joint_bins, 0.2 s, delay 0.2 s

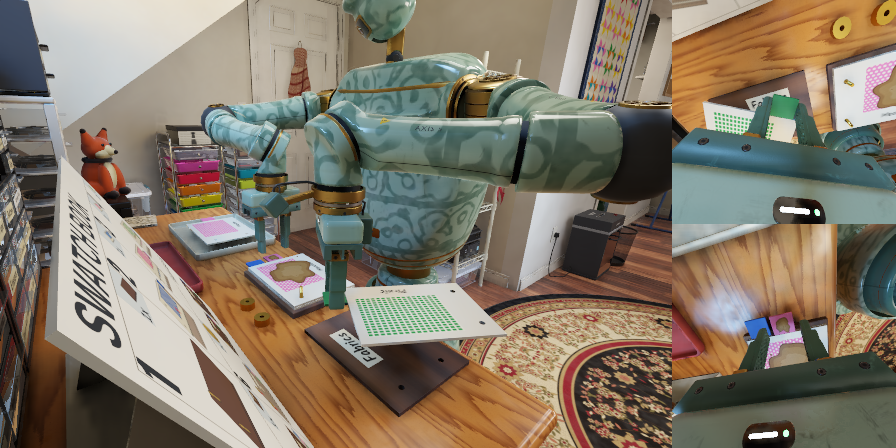R joints 96 22 -97 116 -132 101 -27, 405 -44 52, 0 0 -100, -100 0 0, 44. L joints 89 55 -82 120 116 -110 70, 455 237 81, 1 0 -100, -49 -87 -1, 33. Torso joints 224. Base. Camera 714 567 317, -59 -75 -31, -79 61 2

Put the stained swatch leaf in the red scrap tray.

126 128 126 126 126 126 128 101 128 128 128 128 128 128 128 1 128 128 128 128
